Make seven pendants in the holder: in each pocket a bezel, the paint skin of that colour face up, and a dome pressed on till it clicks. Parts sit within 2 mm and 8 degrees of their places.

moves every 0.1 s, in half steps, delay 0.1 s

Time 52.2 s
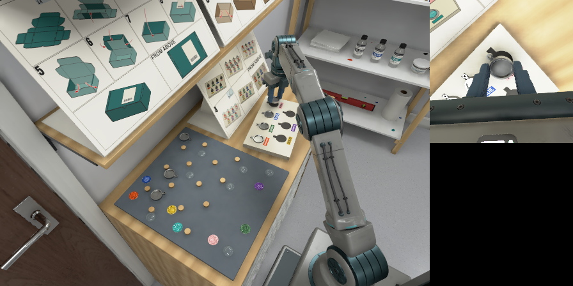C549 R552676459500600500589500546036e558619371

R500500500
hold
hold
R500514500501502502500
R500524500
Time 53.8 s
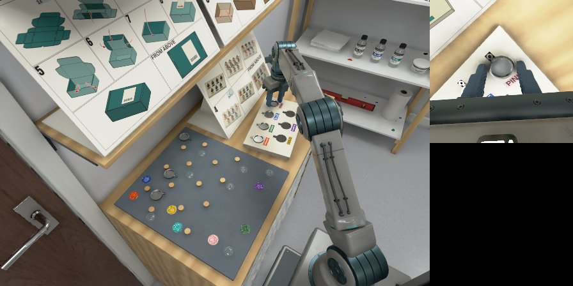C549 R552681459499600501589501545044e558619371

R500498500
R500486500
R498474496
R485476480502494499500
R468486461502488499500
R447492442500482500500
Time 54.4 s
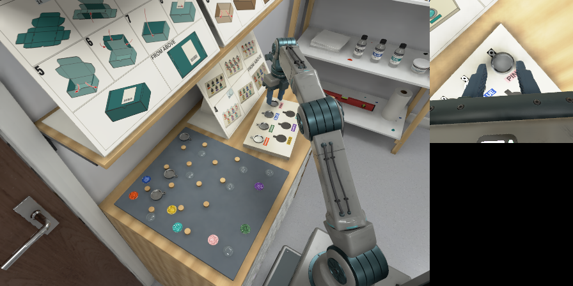C549 R551678458499600501589501547044e558617370

R436492430499478498500
R425492421499474498500
R424490417500472500500
R427492416500472500500
R429492415500472500500
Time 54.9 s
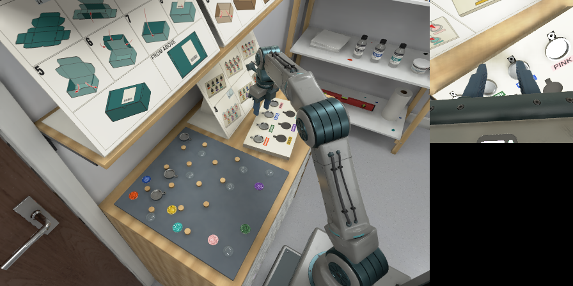C549 R532676438499600501576500565044e553604351

R429494413499474498500e487470438
R430494412499474498500
R427496414500474500500
R426498416500472500500
R421502425499470498500
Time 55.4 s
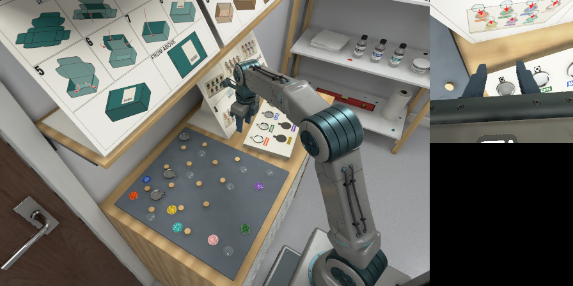C549 R516674418499600502560499580044e551598339

R411506433497470499500
R403510450498468501500
R398512469498468501500
R396512494500468500500
R394514516500468500500
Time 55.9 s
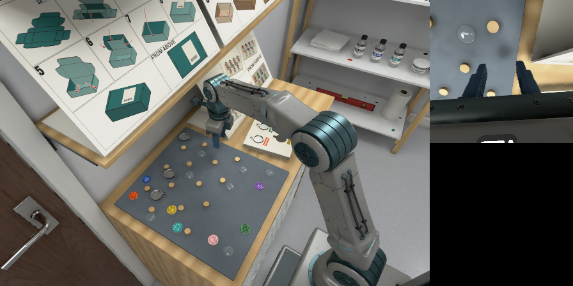C549 R493676403500600501536499593044e545599335

R401516538498470501500
R411514546498472501500
R430512549500476500500
R444508543501480502500
R462506533501486502500
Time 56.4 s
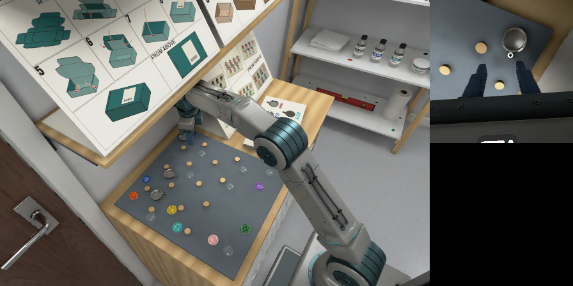C549 R469679412501600500511500599044e529616349

R473502522501492502500
R485500511500494500500
R493500505
hold
hold
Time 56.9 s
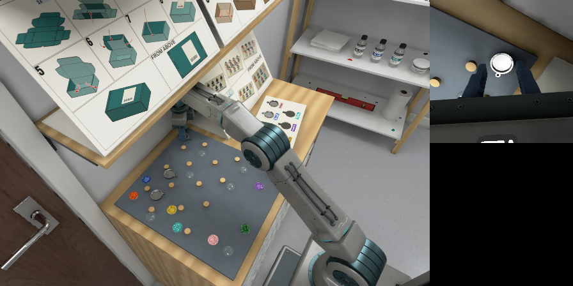C549 R462680417500600500503500600044e524626355

R498500501
hold
R500500500
R500502500
R500510500
R498520501501500502500
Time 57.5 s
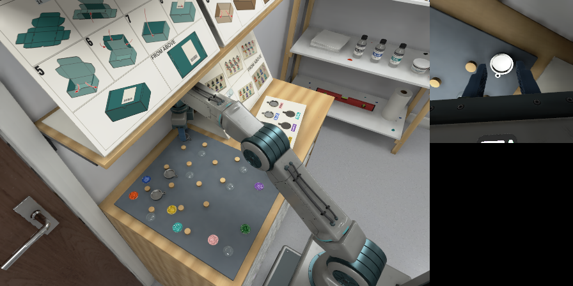C549 R462680417500600500503500600044e523626355

R498520501
R500512500
R500506500
hold
hold
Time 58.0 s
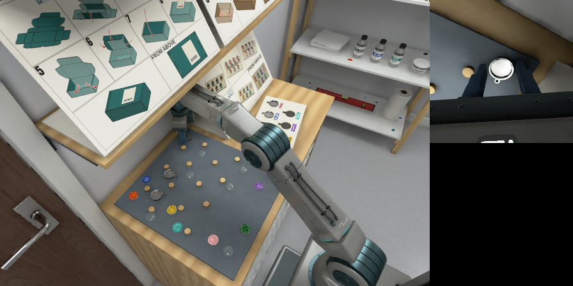C549 R462684418500600500503500600044e524626355

R500500500500500500488
hold
hold
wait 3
R500484500
R502470499500502500500
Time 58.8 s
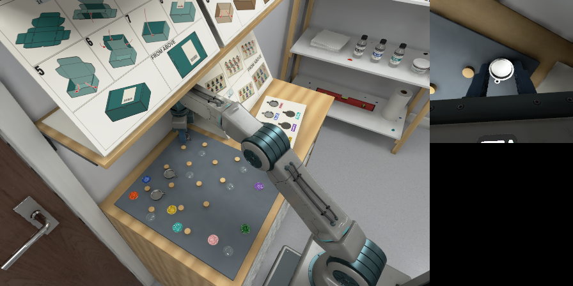C549 R462684418499600500503500600036e524626355

R508474494500510500500
R517488489500518500490
R525496481500528500500
R531494476500534500500
R534494473499538498500
